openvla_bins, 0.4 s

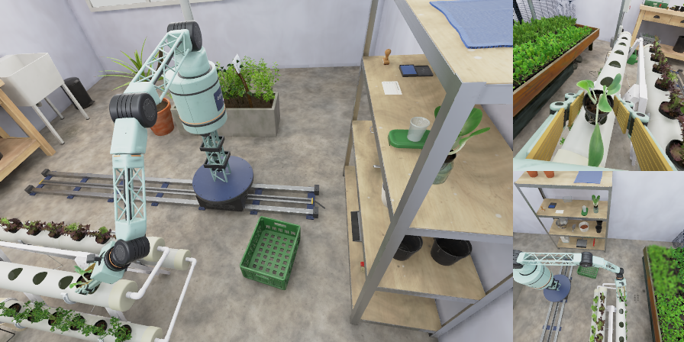R -673 429 1053, -75 49 45, -5 -71 70, 67. Base. Camera 1769, -12 -69 -71

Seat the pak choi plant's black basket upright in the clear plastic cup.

125 112 112 128 128 128 94 128 128 128
